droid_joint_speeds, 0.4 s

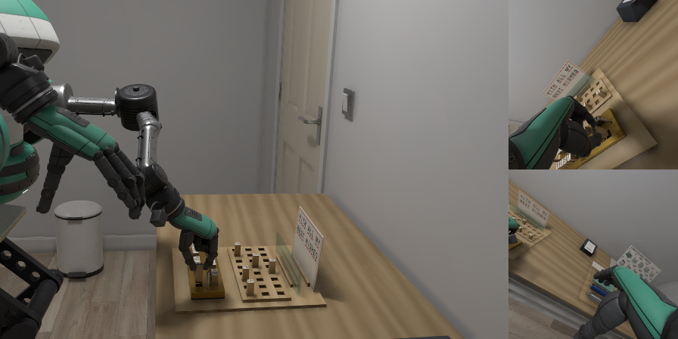R joints -35 70 87 117 90 -98 7, 338 -480 339, 0 0 -100, 100 0 0, 96, tips 15 -12 123, 21 106 124, 4 106 125, -13 107 122, -28 104 102. L joints 101 -2 -108 86 57 -85 96, 490 -99 76, 1 18 -98, -100 -8 -2, 2, tips 15 -35 124, 16 -59 125, 7 -45 63, -10 -42 56, -22 -41 51. Torso joints 240. Base. Camera 470 -1180 579, 11 96 -26, 99 -11 4

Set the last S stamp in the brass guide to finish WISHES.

[0.00, -0.01, -0.01, 0.00, 0.00, 0.01, 0.00, 0.00, 0.000, 0.000, 0.000, 0.000, 0.000, 0.000, 0.000, 0.000, 0.000, 0.000, 0.000, 0.000, 0.000, 0.000, 0.000, -0.08, 0.01, 0.04, -0.02, -0.08, -0.03, -0.02, 1.00, 0.003, 0.000, 0.002, 0.000, 0.000, 0.000, 0.000, 0.000, 0.000, 0.000, 0.000, 0.000, 0.000, 0.000, 0.000, 0.003, 0.000, 0.000, 0.000]
